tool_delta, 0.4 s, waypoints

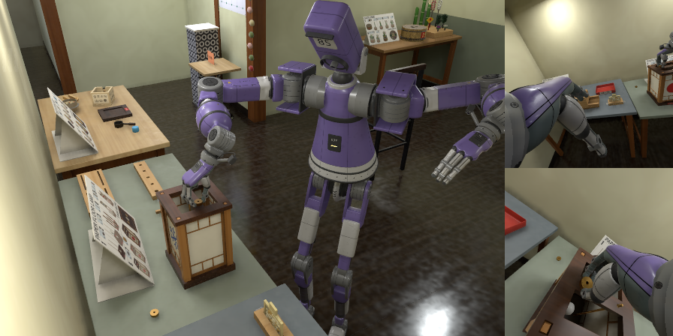R -191 783 1119, 1 100 0, -88 1 -47, 19, tips 14 29 124, 24 64 125, 6 62 125, -10 42 56. L 526 605 992, -42 91 4, 64 26 72, 96, tips 15 12 123, 21 -106 124, 4 -106 125, -13 -107 122. Base. Camera 1095, -1 51 86, 100 2 0

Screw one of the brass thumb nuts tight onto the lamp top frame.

R500501500500500605485t504515496i499492498m500495497r500501499 L500500500 B500500500
